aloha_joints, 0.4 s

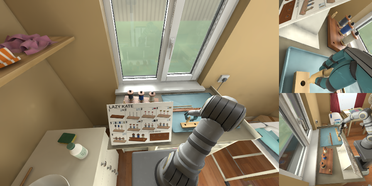R joints 41 28 -15 105 46 69 -133, 355 -230 105, 1 0 -100, 60 80 0, 13, tips 13 27 104, 18 52 105, 3 52 105. Torso joints 588. Base. Camera 21 153 716, 72 -5 -69, -6 -100 0
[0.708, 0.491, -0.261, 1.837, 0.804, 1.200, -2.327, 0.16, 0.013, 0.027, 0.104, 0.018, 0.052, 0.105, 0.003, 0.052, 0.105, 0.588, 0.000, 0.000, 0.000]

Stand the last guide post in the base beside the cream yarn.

[0.593, 0.414, -0.204, 1.783, 0.735, 1.262, -2.196, 0.01, 0.014, 0.039, 0.100, 0.017, 0.043, 0.102, 0.003, 0.048, 0.103, 0.588, 0.000, 0.000, 0.000]
